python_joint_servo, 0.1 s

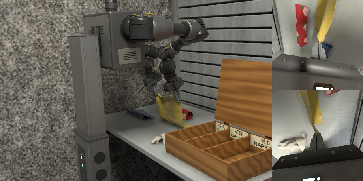R joints 88 -8 -122 106 -70 -25 115, 431 -18 191, 30 -4 -95, 95 0 30, 2. L joints 87 28 -125 124 -61 -39 92, 430 217 190, 29 1 -96, -96 0 -29, 2. Torso joints 928. Base. Camera -636 -1492 639, 46 86 -21, 87 -48 -6
right.servo_j([1.539, -0.138, -2.126, 1.849, -1.214, -0.437, 2.002])
right.gripper.move(0.002)
left.servo_j([1.526, 0.484, -2.179, 2.172, -1.072, -0.672, 1.614])
left.gripper.move(0.002)
torso.move(0.928)
base.move(0.000, 0.000, 0.000)

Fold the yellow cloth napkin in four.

right.servo_j([1.505, -0.148, -2.137, 1.856, -1.217, -0.451, 2.023])
right.gripper.move(0.000)
left.servo_j([1.490, 0.483, -2.189, 2.185, -1.069, -0.702, 1.627])
left.gripper.move(0.000)
